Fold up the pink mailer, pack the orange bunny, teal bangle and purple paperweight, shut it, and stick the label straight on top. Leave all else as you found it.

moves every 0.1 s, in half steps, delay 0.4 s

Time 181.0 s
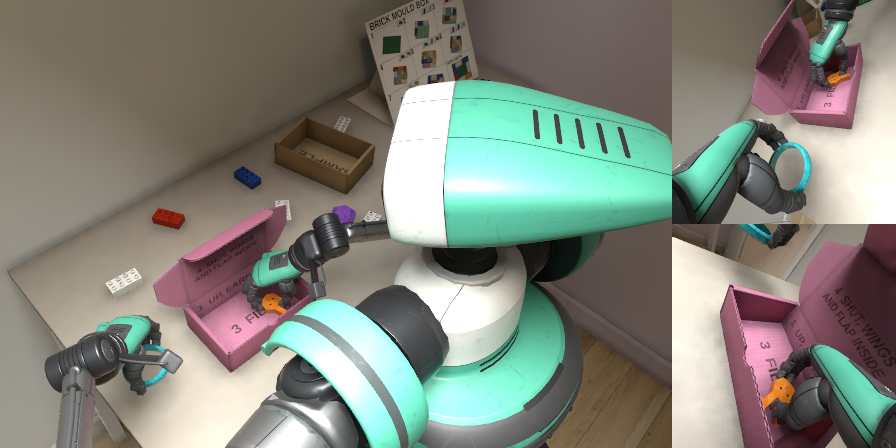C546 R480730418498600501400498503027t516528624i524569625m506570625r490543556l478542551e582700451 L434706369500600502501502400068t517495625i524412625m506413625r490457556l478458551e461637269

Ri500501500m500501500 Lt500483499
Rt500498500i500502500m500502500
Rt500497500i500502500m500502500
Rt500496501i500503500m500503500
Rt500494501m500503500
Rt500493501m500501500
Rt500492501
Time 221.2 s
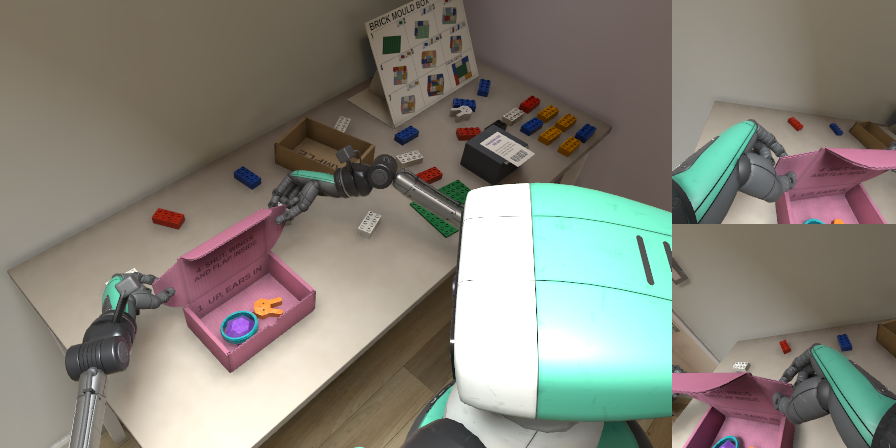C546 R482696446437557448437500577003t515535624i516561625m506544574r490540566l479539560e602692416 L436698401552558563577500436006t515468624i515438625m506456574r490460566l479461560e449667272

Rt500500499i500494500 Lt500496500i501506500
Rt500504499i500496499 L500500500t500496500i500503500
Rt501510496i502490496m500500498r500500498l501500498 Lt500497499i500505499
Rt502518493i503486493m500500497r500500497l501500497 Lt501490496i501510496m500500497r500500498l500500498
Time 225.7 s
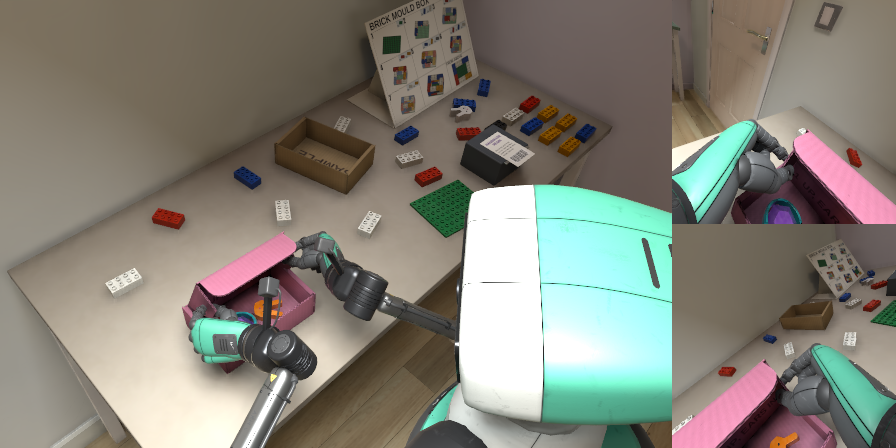C546 R489703423419554523527498596000t513543624i516562627m507545563r490543556l478542551e598713384 L458706394473554580595502531000t516458624i517441627m506455563r490457556l478458551e466696286

hold
Ri503476491
hold
hold
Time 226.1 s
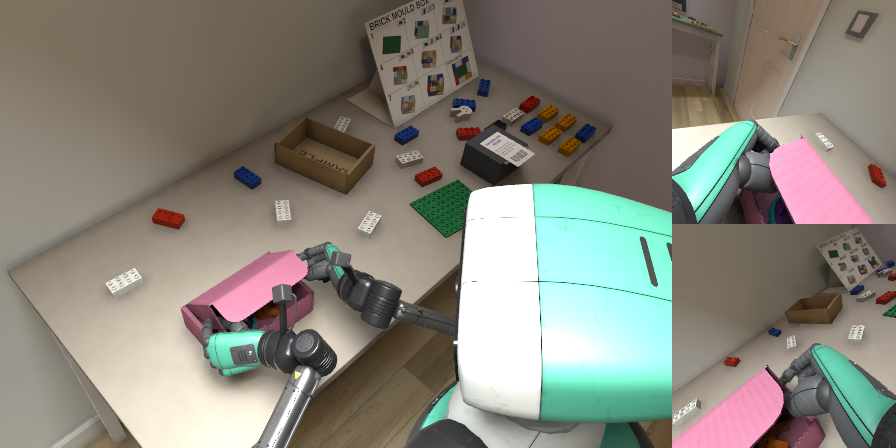C546 R491708422416551516517498598000t513541624i516562627m507545563r490543556l478542551e606713385 L459711392458551575587500549000t515459624i518444627m506455563r490457556l478458551e473702290

R493508499t504516494i504478492 L501504504t499485494i496519492
R493504501t503514495i503480493 L499504504t499488495i495517493e511508497
R493502501t503512496i503482494 L497506503t499489496i494515494e517512495
R496500501t502509497i502487496 L499506501t499491497i494514495e514510494
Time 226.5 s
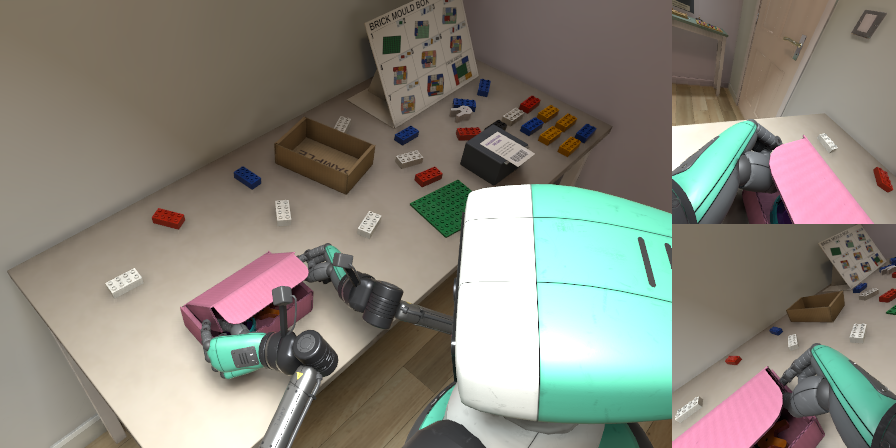C546 R491709422415551515517499599000t513541624i515562627m507545563r490543556l478542551e608712385 L458712391457552574587500550000t518459624i524444627m506455563r490457556l478458551e474703291

R497500503t502504499i501496499 Li499512496
R499500501t501500500i500501500 Lt502492498i501511497
R500502500t501499500i500502500 Lt501492498i501510497
R503504497499496499500t501501500i500500499 Lt501493498
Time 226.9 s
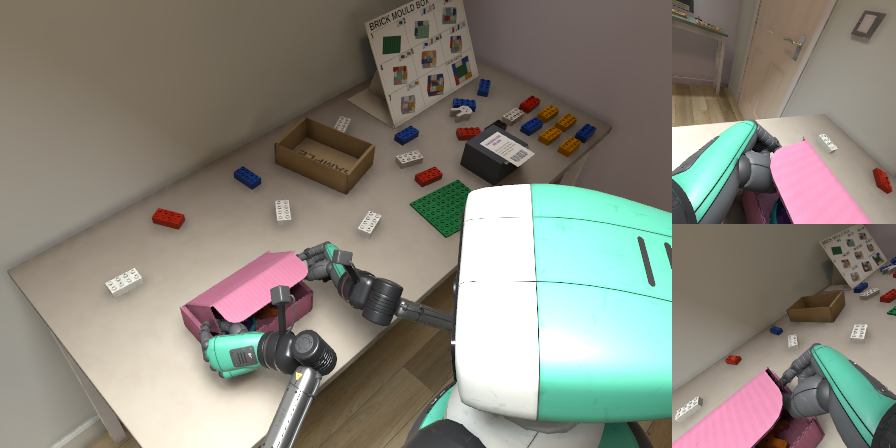C546 R490708423416552514516500599000t512539624i515561627m507545563r490543556l478542551e607712386 L458712391457551574587500550000t516458624i517444626m506455563r490457556l478458551e477705290

R507504496499494499500t500500499i500501500 Li501509497
R513504493499494499500t500498500i500502500
R520504486500492500500t500490499i499506499m500499504r500499504l501498502e532490507 Lr500500501
R527504482500488500500t501494500i500499499m500499505r500498504l501498503e547484510 Lm500500501l500500501
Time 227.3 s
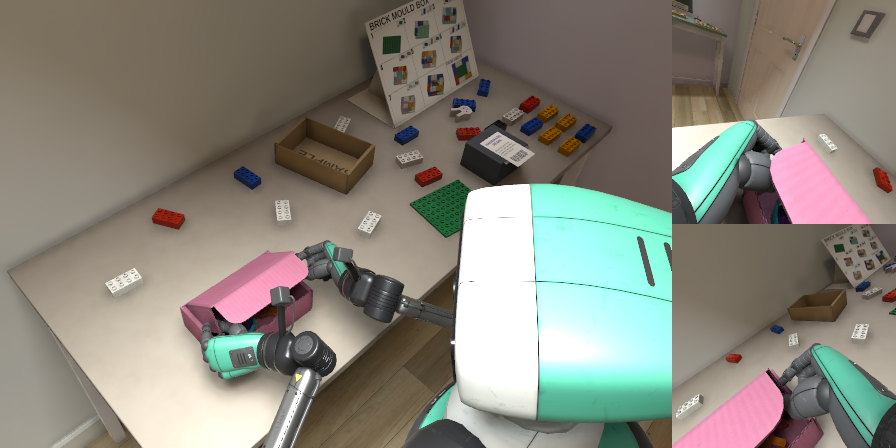C546 R491708423416553512514500599002t513538625i516564627m507545563r490543556l478542551e608712386 L458712391458552574587500549000t516459624i517445627m506455563r490457556l478458551e477705289

R534502492500482500500t501492500i499503499m500499503r500499503l501497504e562472520
R538500505500476500500t501496500i500500499m500500506r500497504l500499505e570458535 Lt500493497
R535498522500470497500t501492500i500506499r500498504l500499503e570442554
R528494531500466494500t501497500i500501500e563426570
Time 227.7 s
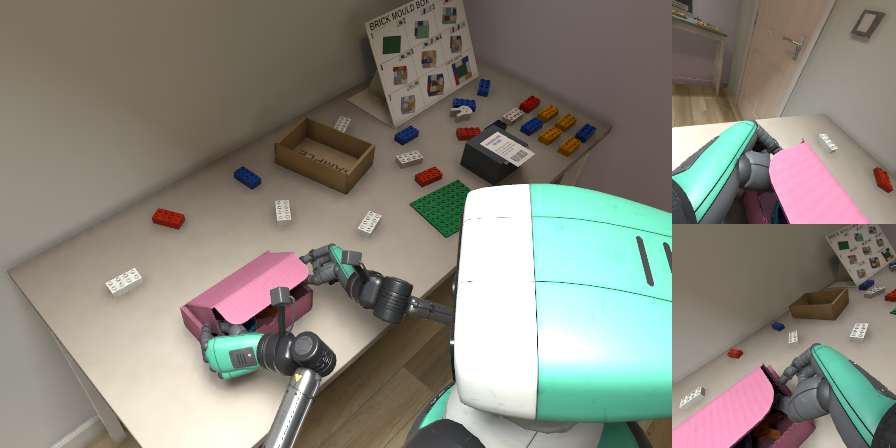C546 R495709420415553507508500600009t513532624i515567626m507544566r490542559l478540553e615710388 L458712391458552574587500549000t516459624i517445627m506455563r490457557l478458551e477705289

R521488533501464493500t501493500i500506500m500500502r500500502l501500502e552414575
R515486530502464490500t500496500i500503500m500500502r500500502
R507480521502466487500t500491500i500509500
R498474513502470484500t500497500i500502500m500500502l500500502
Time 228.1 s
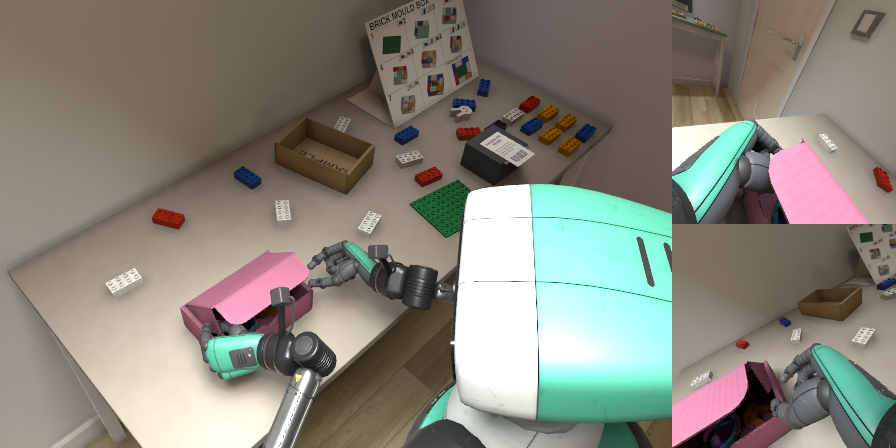C546 R501709422416554492491500600016t515526624i515569625m507543571r490539563l478539557e626702394 L458712391458552574587500549000t516459624i516445627m506455564r490457557l478458552e477705289

R493468507500474477500t500493500i500506500r500501501
R491462506500476472500t500497500i500502500r500501501l500500501
R491458503502476470500t500492500i500507500
R490458501503478469500t500498500i500501500
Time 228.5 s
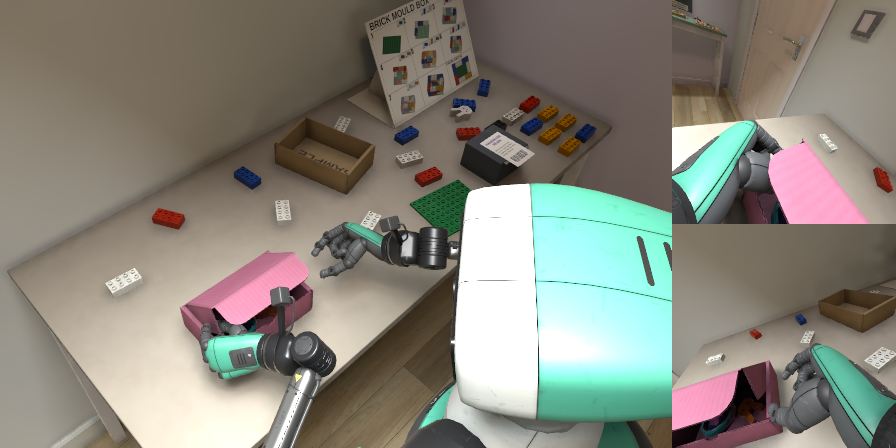C546 R504705427427562471464501593027t515519624i515577625m507543573r490539565l479539559e633681413 L458712391458552575587500549000t516459624i516445627m506455564r490457557l478458552e477705289

R483458497503478469500t500493500i500506500
R476456490505480468500t500498500i500501500
R465454481507482468500t500493500i500507500
R455454474509482469500t500499500i500502500
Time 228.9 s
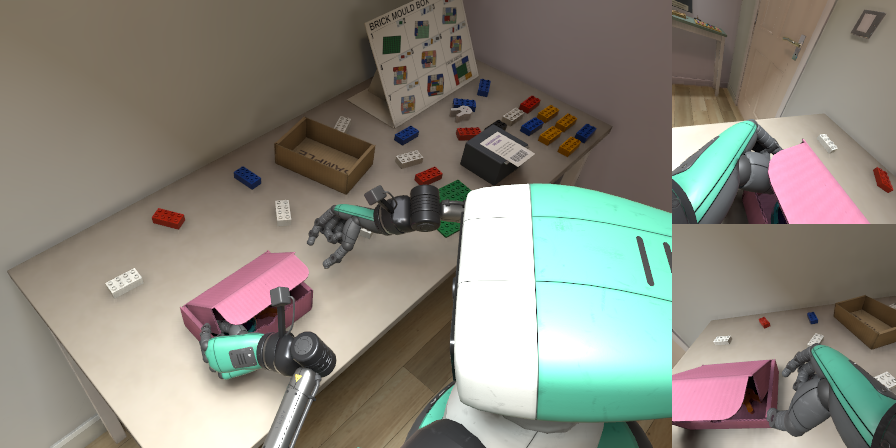C546 R503698427444574462451507587034t515514624i515581625m507543574r490540566l478539560e628675420 L458712391458552575587500549000t516459624i516445626m506455564r490457557l478458552e477705289

R448462467507482468500t500494500i500507500
R444472463507482468500t500498500i500502500
R440486458507484468500t500495500i500505500
R434498458507484468500i500502500
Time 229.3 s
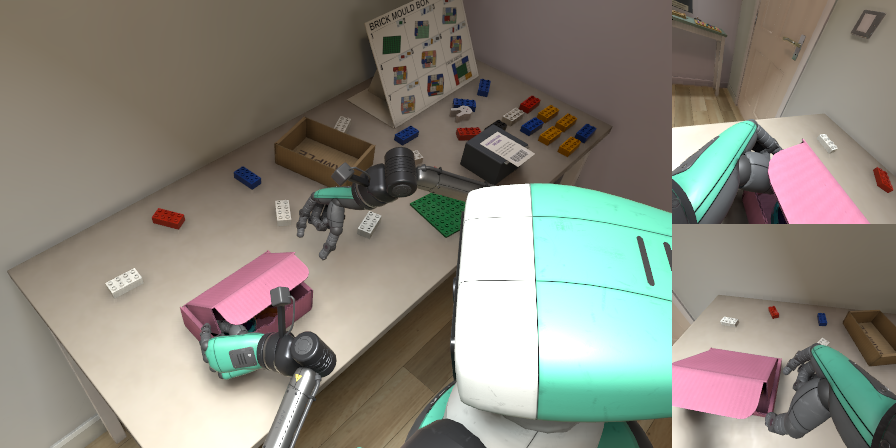C546 R497688423472587460441517579042t515508624i515586625m507543574r490540566l479539560e605674427 L458712391458552574587500549000t516459624i516445626m506455564r490457557l478458552e477705289

R427506460506484466500t500497500i500503500
R418508460505484468500t500497500i500502500 Lt499493497i501508497r500501500
R414510461503484469500t500498500e380448455
R418512462503484472500e394434452
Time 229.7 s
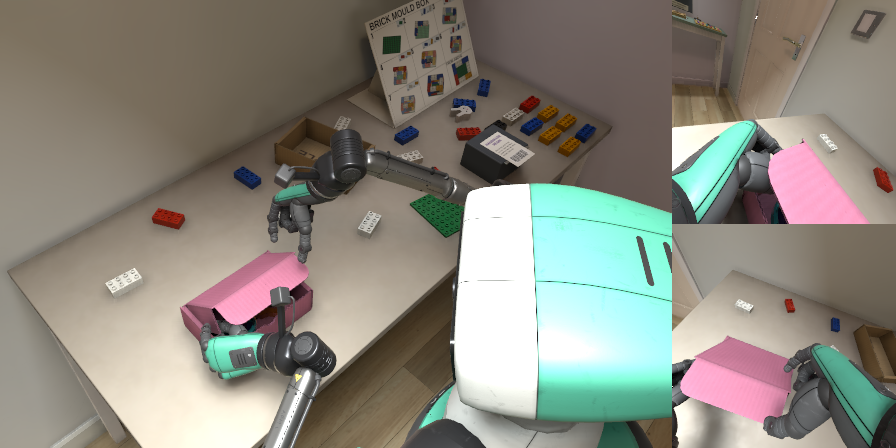C546 R487685416495592462438527573047t515505624i515590625m507543574r490540566l479539560e585671429 L458712391458552574587500549000t516459624i516445626m506455564r490457557l478458552e477705289

R444512474503490480500e431446464
R473518484504496493500e470474484
R500532486507498504500e507502507
R514544483508500509500e528520517
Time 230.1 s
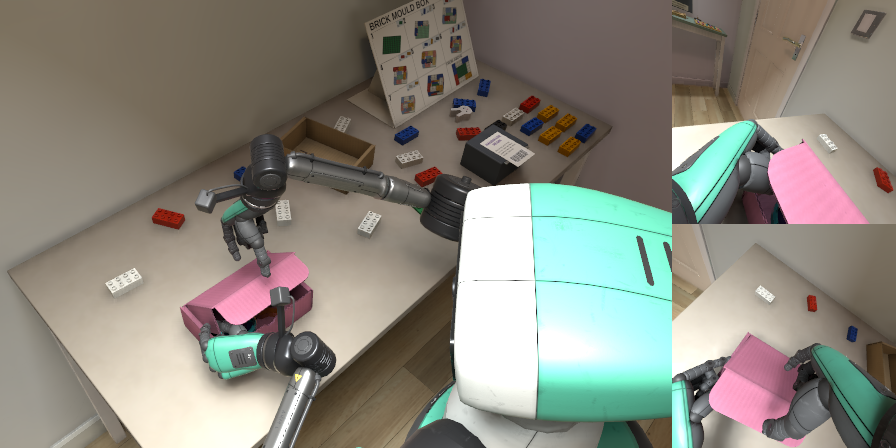C546 R471686408523591466437541566051t515502624i515592625m507543574r490540566l479539560e558662422 L458712391458552574587500549000t515459623i516444626m506455564r490458557l478458552e477705289

R514534489506500509500
R506512494
hold
hold
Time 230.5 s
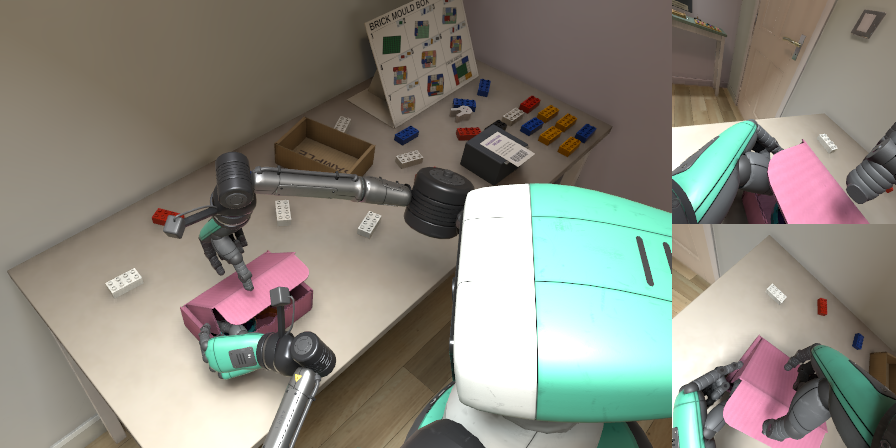C546 R467692404528591471437541566051t515502624i515592625m507543574r490540566l479539560e550655417 L458712391458552575587500549000t515459623i516444626m506455564r490458557l478458552e477705289

R500508500
R501514499500498500500 L501504501
R501512499 L501500501
L501494501
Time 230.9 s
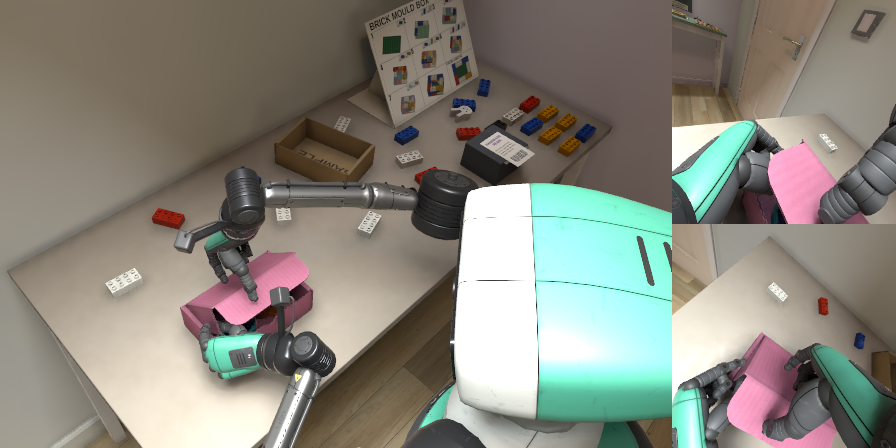C546 R468695402526593472435538566051t515502624i515592625m507543574r490540566l479539560e553658419 L458712391458552575587500549000t515459623i516444626m506455564r490458557l478458552e477705289

L500490500
L500490500t500495499i501507498
L499492499t500498500i500502500
L497496497500502500500t501500500i500499500
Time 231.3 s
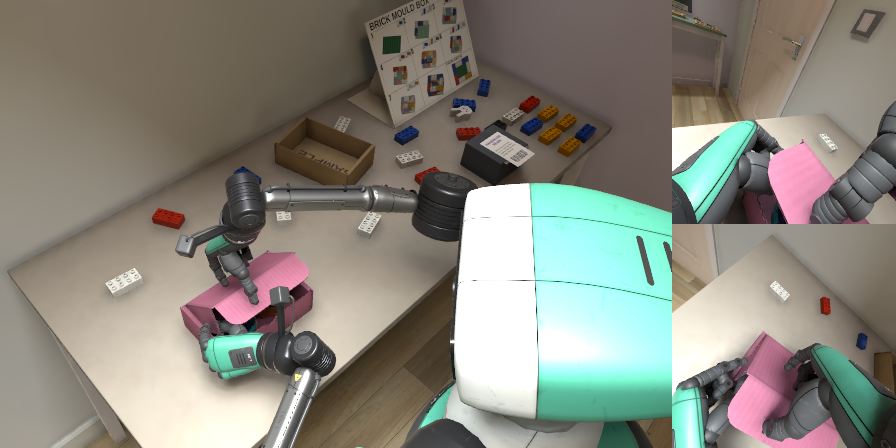C546 R468697402526593473435538566051t515501624i515592625m507543574r490540566l479539560e553659419 L458712391458552574587500549000t515459623i516444626m506455564r490458557l478458552e477705289

Rt501501500 L496500496500514500500t501501500i500498500
L494502494499524499500t501498499i500501499
L499502490499532499500t501498499i500501500
L503502486500536500500t501500499i500498500
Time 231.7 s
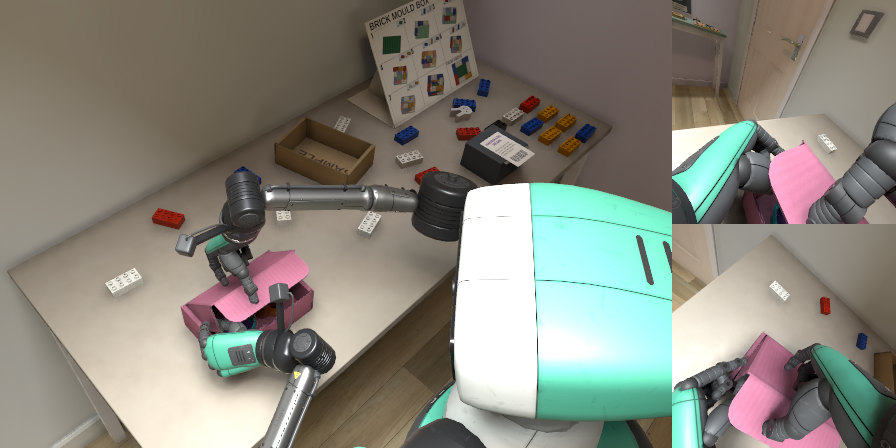C546 R468697402526593472435538566052t515501624i515592625m507543574r490540566l479539560e553659419 L458711391458552574587500549000t514460624i516444627m506455564r490458557l478458552e477704290

L509502480500536500500t500508499i499490499m500500502r500500502l500500501e467464429
L513504473500536500500t500503500i500496499m500502503l501502502e467456426
Rt499501501 L509504469500538500500t499509500i499493498m500501505l501502503e467448420
L499502470500538500500t500505501i500497500m500499504r500500502l500500503e467438423
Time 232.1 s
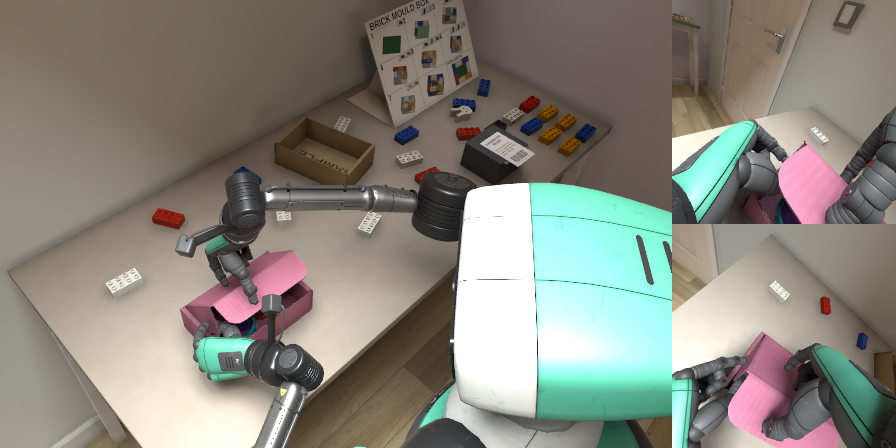C546 R468697402526593472435538566052t516501624i515592625m507543574r490540566l479539560e553659419 L458711390475553581596500529000t515462624i516443627m506455564r490458557l478458552e471701278

L485496476497538500500t500510501i499493500m500499504r500503504l500501504
L473492479494538500500t500505501i499497501m500499503l500501504
L466490480493538501500t500509500i499493500r500502504
L465486481491538503500t500503500i500499500m500500502
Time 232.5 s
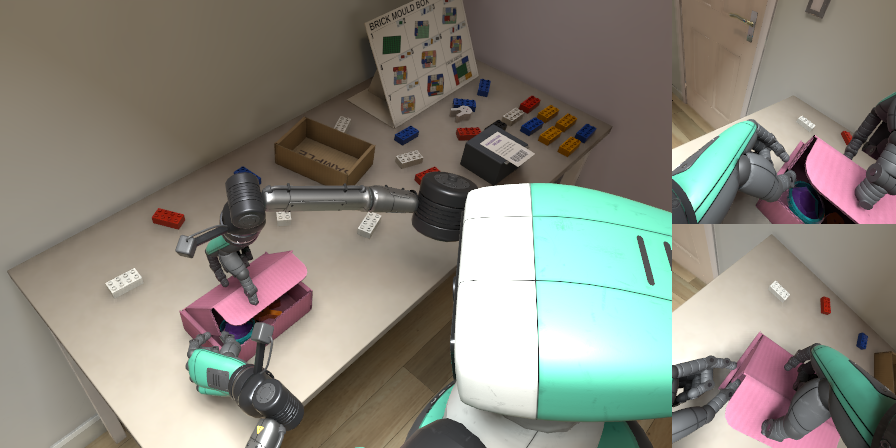C546 R468697402526593472435538566052t516501624i515592625m507543574r490540566l479539560e553659419 L460712385495553585600501506007t515469624i516437625m506457568r490458559l479460554e466693266

L470486484490536501500t500507500i500494500r500500502l501500501
Rt499500499 L476488490490536501500t500502500i500499500
L477490497489536500500t500507500i500493500m500501501r500499501
L479492501487536498500t500501500i500499500r500499501
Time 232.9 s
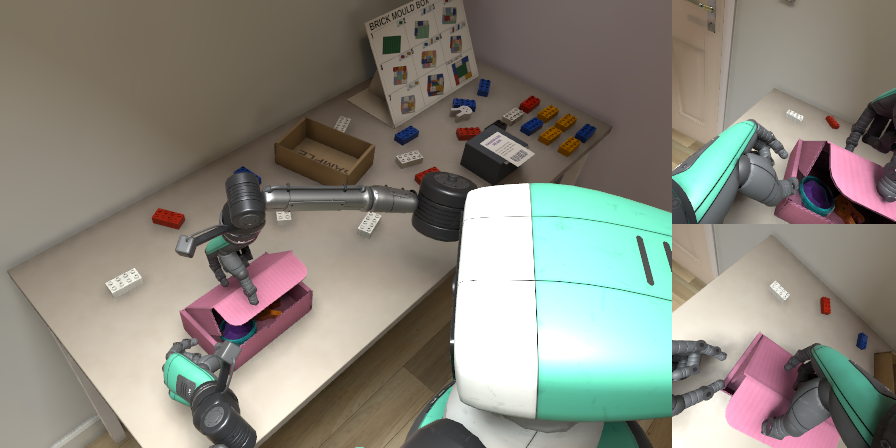C546 R468697402526593472435538566052t515501625i515592625m507543574r490540566l479539560e553659419 L455710380518556581598501478020t515477625i515430626m506455572r490461564l478461558e460678254

L480492503486536500500t500507500i500493500m500501501
L480492503486536500500t500501500i500499500m500500501
L477490503484536498500t500507500i500493500
L476488504484536498500t500501500i500499500
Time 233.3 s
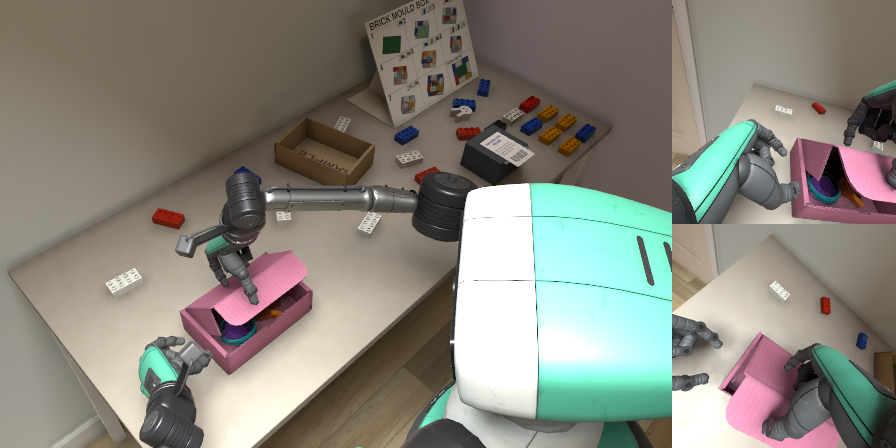C546 R468697402526593473435538566052t515501624i515592625m507543574r490540566l479539560e553659419 L451708378537562569589499453027t515482625i515425626m506456573r490460565l479461559e456665249

L473486504484536501500t500506500i500493500
L472486505486538503500t500501500i500498500
L467486507486538503500t500506500i500493500
Rt500501501 L465486507486536506500t501502500i500498500e484502555
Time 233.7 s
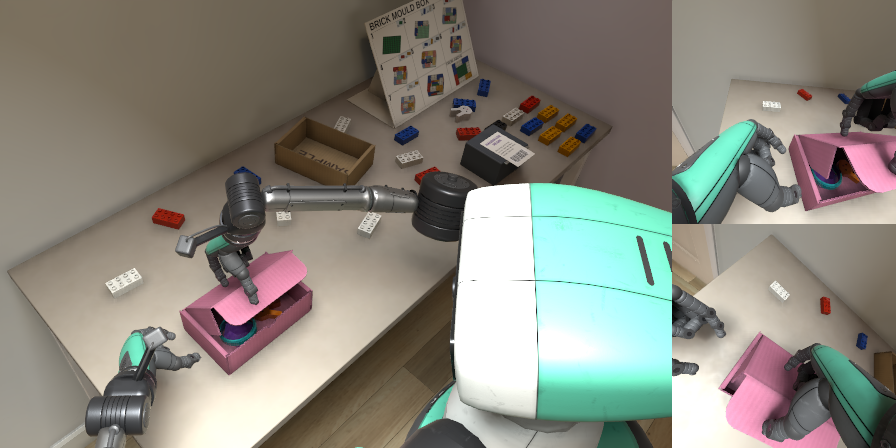C546 R468697402526593473435538566052t515501624i515592625m507543574r490540566l479539560e553659419 L446707378552569551575492434033t515487625i515421626m506456574r490460566l479461559e452659253

L465488510489532508500t501507500i500493500
L467490512493532510500t500503500i500497500
L473496521494530511500t500508500i500492500
L480502531496528513500t500503500i500497500
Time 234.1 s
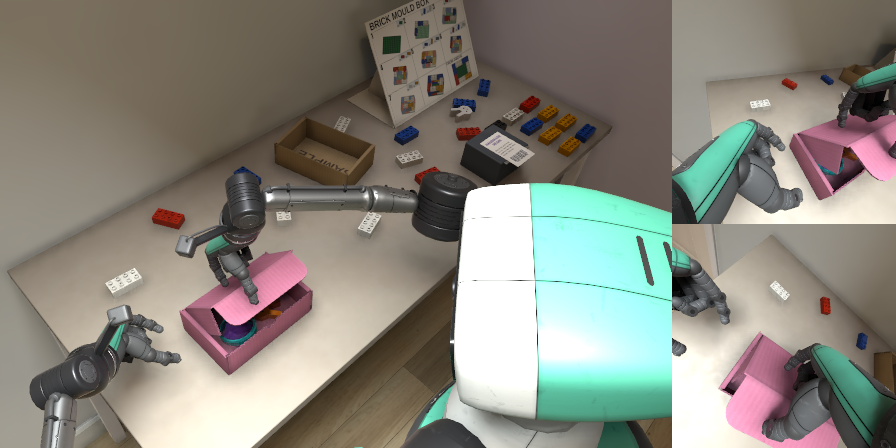C546 R468697402526593473435538566052t515501624i515592625m507543574r490540566l479539560e553659419 L438704378562575525552485416041t515492625i515415626m506456574r490460566l479461559e448660266

L492508544497526514500t500508500i500492500
L501514552497524514500t500504500i500496500
Rt500500499 L512520558498524513500t500508500i500493500
L519522560503524511500t500504500
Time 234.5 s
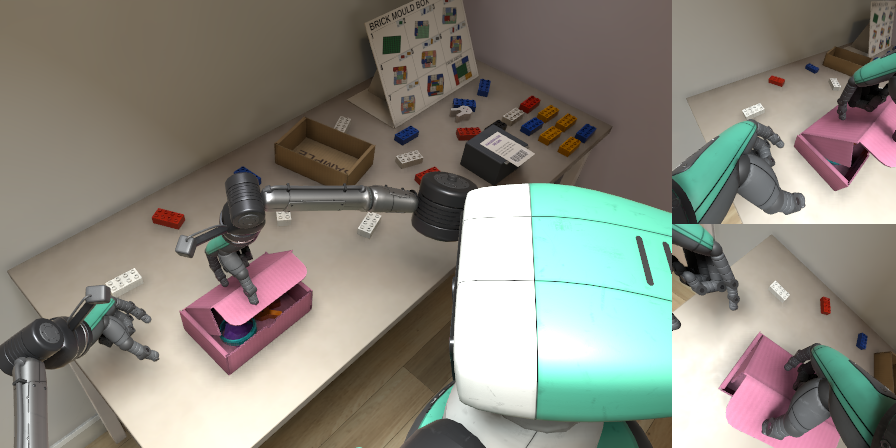C546 R468697402526593473435538566051t515502625i515592625m507543574r490540566l479539560e553659419 L432704381560579509536483408050t515497625i515409626m506456574r490460566l479461559e446661275

L530526560504524507500t500504499i500496499
L540530558506522503500
L549536556507522499500
L555540550507522496500t500501500
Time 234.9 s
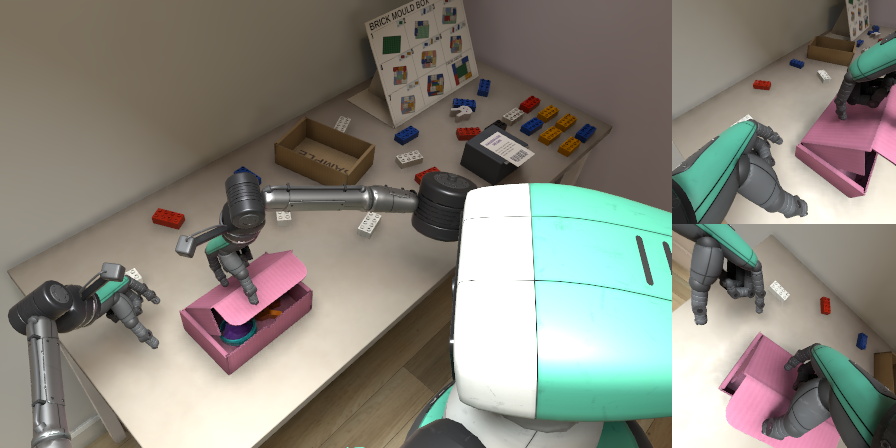C546 R468697402526593473435538566051t515502625i515592625m507543574r490540566l479539560e553659419 L433707392554584497520484403061t515505625i515401626m506456574r490460566l479461559e447662292

L545540529506516497500e519514534
L531536506504510499500
L514522494503504500500
L504508496503502500500
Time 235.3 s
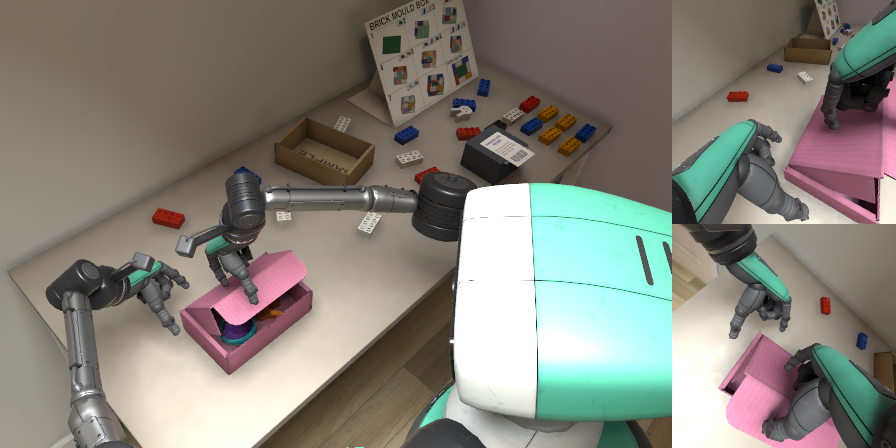C546 R468697402526593473435538566052t515501624i515592625m507543574r490540566l479539560e553659419 L442715404552585492503489401064t515507624i515399625m506456574r490460566l479461559e451665307

Rt500500501 L499500499
hold
R501500499501500501500
R499500499501498501500 L500502494500496500500
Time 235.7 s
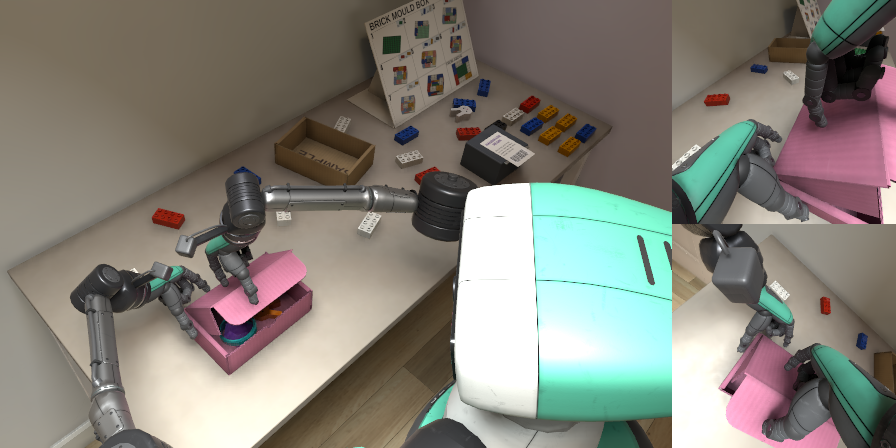C546 R468697402526593473435538566052t515501624i515592625m507543574r490540566l479539560e553659419 L447721405552585490496491400065t515508624i515399625m506456574r490460566l479461559e454668311

R494500497503496503500 L502506487500494500500
R494508497510496510500
R499518496517498517500
R503524497518500519500t501501500
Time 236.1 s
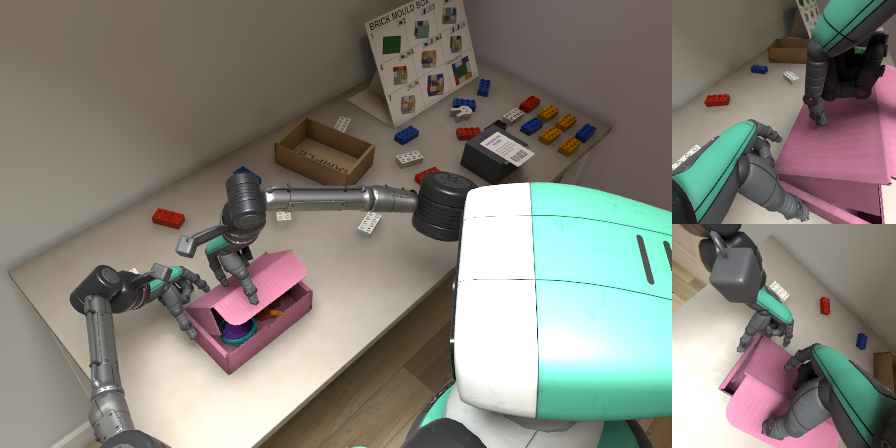C546 R468697402525593473435537566052t515501625i515592625m507543574r490540566l479539560e553659419 L447721406552585491496492400065t515507624i515399625m506456574r490460566l479461559e454668311

R501524499518500519500
R499526501513500513500t501502500
R496526504507500507500t502504500
R489526511501500501500
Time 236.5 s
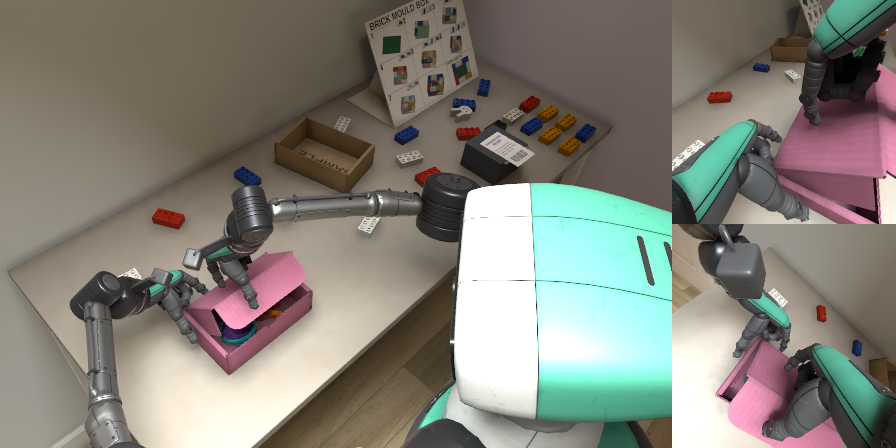C546 R467699402518596481431526567053t514500625i515592625m507543574r490540566l479539560e555660420 L447722404552585492498492400065t515507624i515399625m506456574r490460566l479461559e453669308

R483524517497500497500t502506500 Lm499501501
R487516513
R493508507499502499500t502508501
Rt502508501
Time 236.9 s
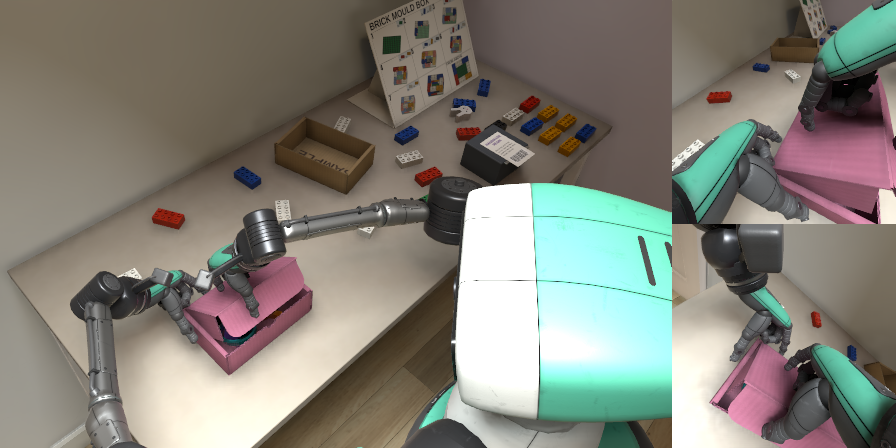C546 R466705403511599489429516568055t514498624i515592625m507543574r490540566l479539560e558664421 L448722404552585492498492400065t515507624i515399625m506456574r490460566l479461559e453669308

L500502500
Rt502509501
R497512506501500501500 Lm501500500
R496520507504502504500t503510501
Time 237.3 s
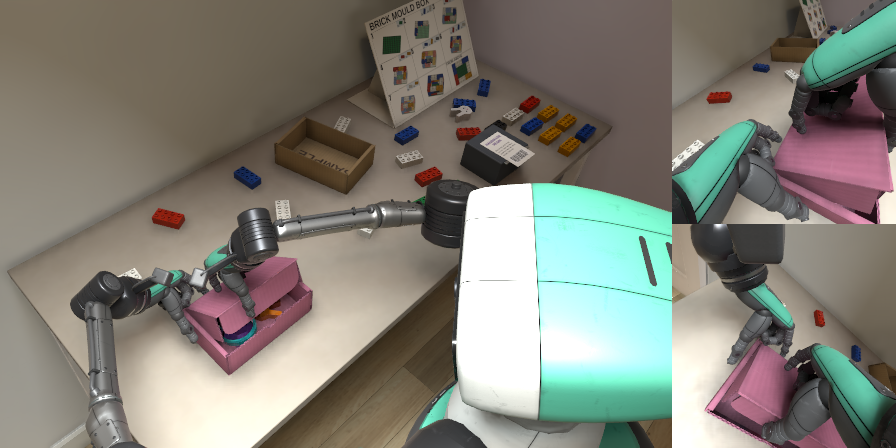C546 R465707404513598487429518568055t514498624i515592625m507543574r490540566l479539560e557664420 L448722404552585492498492400065t515508624i515399625m505457575r490460566l479461559e453669308

R499524504510502510500t503511501
R501528499515502516500e520510509
R507528496520502517500t504512501i500499500
R509524492520502517500
R511522489517502517500t504512501i500498500
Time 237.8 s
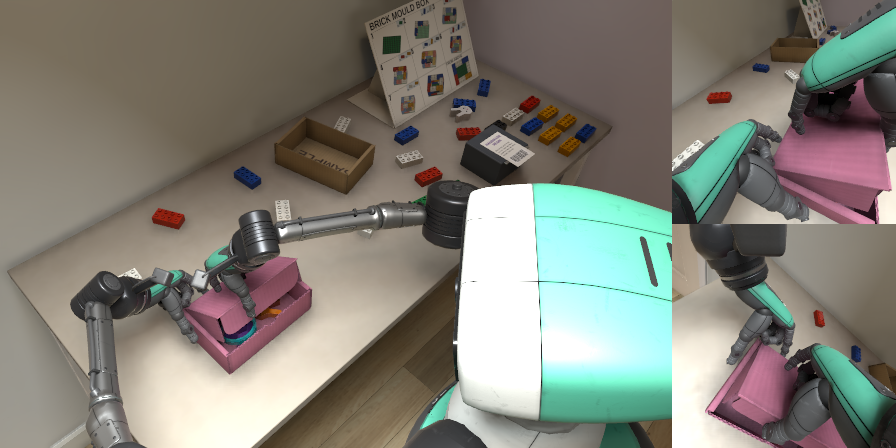C546 R464708404510599489429515569055t514498624i515593625m507543574r490540566l479539560e559665420 L448721404552585492498492400065t515508624i515399625m506457574r490460566l479461559e453669308

R513520487515502516500t505512501i500497500
R509514492508502509500t504510501i500495501
R504508496t504508501i500493501 Lm500499501
Rt504506501i500491502
